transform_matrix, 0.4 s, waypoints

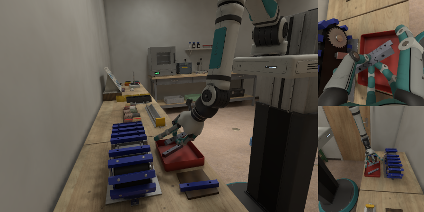R 540 75 92, 32 -57 -76, -37 66 -65, 15, tips 0 -14 145, 89 -29 145, 9 14 145, -9 14 145, -95 -31 143. Base. Camera 763 703 407, -23 -94 -26, -97 25 -4
matrix: -0.869 -0.374 0.323 0.540 -0.494 0.660 -0.565 0.075 -0.001 -0.651 -0.759 0.092; gripper: 0.015; thumb: 0.000 -0.014 0.145; index: 0.089 -0.029 0.145; middle: 0.009 0.014 0.145; ring: -0.009 0.014 0.145; little: -0.095 -0.031 0.143
base: 0.000 0.000 0.000

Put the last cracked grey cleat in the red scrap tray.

matrix: -0.866 -0.380 0.325 0.538 -0.500 0.657 -0.565 0.074 0.002 -0.651 -0.759 0.035; gripper: 0.000; thumb: 0.000 0.012 0.125; index: 0.090 -0.029 0.145; middle: -0.004 -0.009 0.128; ring: 0.004 -0.009 0.128; little: -0.099 -0.032 0.140
